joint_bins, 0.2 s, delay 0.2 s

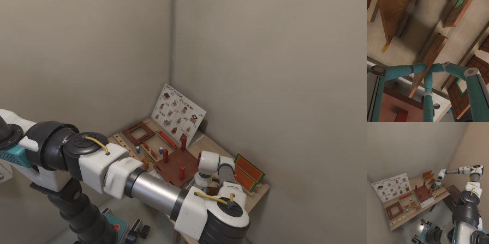R joints 78 104 -112 106 -98 58 36, 253 -533 109, 0 0 -100, -86 52 0, 2, tips 0 -10 199, 5 4 199, -4 3 199. Torso joints 508. Base. Camera -206 -522 1037, 70 16 -69, 29 -96 7

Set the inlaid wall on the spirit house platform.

129 133 137 133 130 138 127 1 128 128 128 127 127 128 128 128 128 128 128 128 128
